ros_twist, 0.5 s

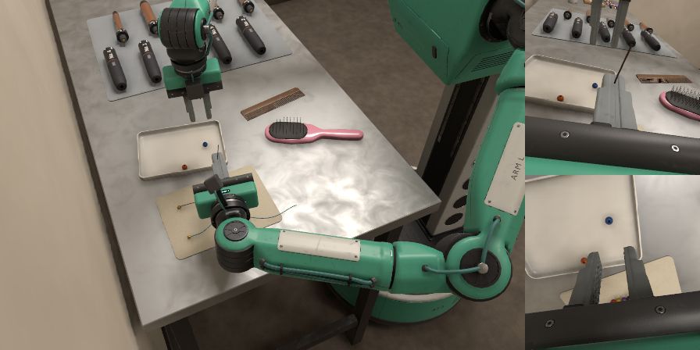R 633 -18 116, -2 0 -100, -99 10 2, 24. L 630 126 115, -9 -99 -6, -100 9 4, 0. Base. Camera 717 741 789, -18 -62 -76, -95 31 -3

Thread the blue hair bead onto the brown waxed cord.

right_twist: {linear: {x: 0.000, y: -0.021, z: -0.143}, angular: {x: 0.00, y: -0.03, z: 0.00}}
right_gripper: {position: 0.024}
left_twist: {linear: {x: 0.000, y: 0.000, z: 0.000}, angular: {x: 0.00, y: 0.00, z: 0.00}}
left_gripper: {position: 0.000}
cmd_vel: {linear: {x: 0.000, y: 0.000}, angular: {z: 0.000}}
